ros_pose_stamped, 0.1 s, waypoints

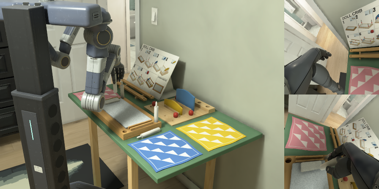R 377 -122 187, 1 0 -100, 94 35 1, 14, tips 15 31 124, 22 60 125, 4 60 125, -13 54 121, -28 56 109. L 582 111 336, 2 1 -100, -100 -1 -2, 96, tips 15 12 123, 21 -106 124, 4 -106 125, -13 -107 122, -28 -104 102. Base. Camera -1029 -873 783, 85 35 -40, 38 -93 0
right_pose: {position: {x: 0.3772, y: -0.1222, z: 0.1873}, orientation: {x: 0.570, y: 0.822, z: 0.003, w: 0.004}}
right_gripper: {position: 0.0139}
right_thumb: {thumb_x: 0.0149, thumb_y: 0.0313, thumb_z: 0.1243}
right_index: {index_x: 0.0219, index_y: 0.0603, index_z: 0.1255}
right_middle: {middle_x: 0.0038, middle_y: 0.0601, middle_z: 0.1253}
right_ring: {ring_x: -0.0126, ring_y: 0.0544, ring_z: 0.1212}
right_little: {little_x: -0.0277, little_y: 0.0564, little_z: 0.1095}
left_pose: {position: {x: 0.5824, y: 0.1112, z: 0.3363}, orientation: {x: -0.710, y: 0.704, z: -0.005, w: 0.009}}
left_gripper: {position: 0.0960}
left_thumb: {thumb_x: 0.0150, thumb_y: 0.0120, thumb_z: 0.1231}
left_index: {index_x: 0.0211, index_y: -0.1057, index_z: 0.1242}
left_middle: {middle_x: 0.0040, middle_y: -0.1062, middle_z: 0.1253}
left_ring: {ring_x: -0.0125, ring_y: -0.1069, ring_z: 0.1215}
left_little: {little_x: -0.0281, little_y: -0.1044, little_z: 0.1022}
base: {forward: 0.0000, left: 0.0000, turn_left: 0.000}

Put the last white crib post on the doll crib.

right_pose: {position: {x: 0.3648, y: -0.1029, z: 0.1849}, orientation: {x: 0.581, y: 0.814, z: 0.004, w: 0.002}}
right_gripper: {position: 0.0002}
right_thumb: {thumb_x: 0.0164, thumb_y: 0.0463, thumb_z: 0.1201}
right_index: {index_x: 0.0203, index_y: 0.0518, index_z: 0.1225}
right_middle: {middle_x: 0.0038, middle_y: 0.0547, middle_z: 0.1236}
right_ring: {ring_x: -0.0126, ring_y: 0.0543, ring_z: 0.1212}
left_pose: {position: {x: 0.5824, y: 0.1112, z: 0.3363}, orientation: {x: -0.709, y: 0.705, z: -0.004, w: 0.007}}
base: {forward: -0.0001, left: -0.0006, turn_left: 0.000}
